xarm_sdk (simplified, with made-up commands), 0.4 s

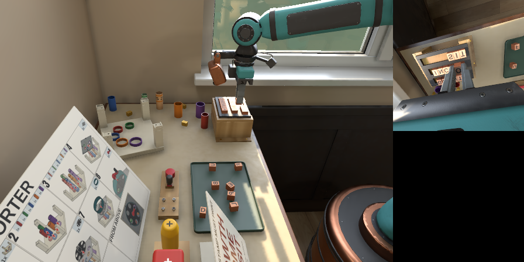R 661 -241 139, 0 1 -100, 3 100 1, 14. Camera 871 588 572, -7 -82 -56, -100 6 3
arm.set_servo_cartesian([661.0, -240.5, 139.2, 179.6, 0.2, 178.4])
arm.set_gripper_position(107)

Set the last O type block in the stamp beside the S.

arm.set_servo_cartesian([639.7, -283.0, 125.9, 180.1, -0.3, 179.3])
arm.set_gripper_position(0)
